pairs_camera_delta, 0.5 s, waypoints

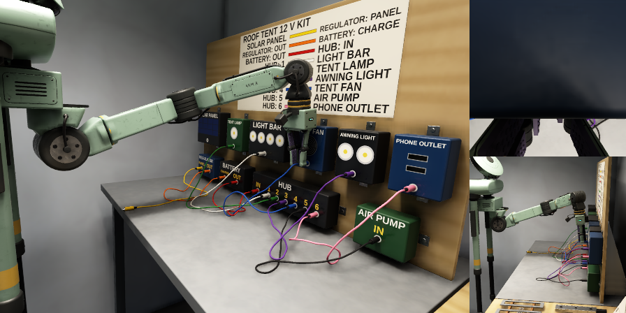R 190 9 836, 6 97 24, 57 16 -80, 11. Base. Camera 350, 5 -99 -16

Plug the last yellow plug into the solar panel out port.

position x=-4 y=-6 z=-3 rotation rx=+0.6 ry=+0.2 rz=-1.3 grip=+12 | base forward=+0 left=+0 turn_left=+0.0
